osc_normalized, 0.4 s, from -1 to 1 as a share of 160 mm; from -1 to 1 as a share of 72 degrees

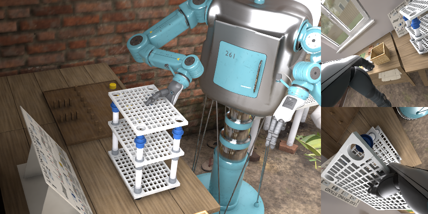R 504 -159 296, 95 -32 -1, 5 18 -98, 2, tips 15 37 124, 20 52 126, 4 56 125. L 387 272 310, 0 0 -100, -100 0 0, 96, tips 15 12 123, 21 -106 124, 4 -106 125. Base. Camera 1481 524 1037, -71 -46 -53, -58 81 7

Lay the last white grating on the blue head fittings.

[0.002, -0.001, -0.024, 0.000, 0.000, 0.000, 1.00, 0.000, 0.000, 0.000, 0.000, 0.000, 0.000, 0.000, 0.000, 0.000, 0.000, 0.000, 0.000, 0.000, 0.000, 0.000, -1.00, 0.000, 0.000, 0.000, 0.000, 0.000, 0.000, 0.000, 0.000, 0.000, 0.000, 0.000, 0.000]
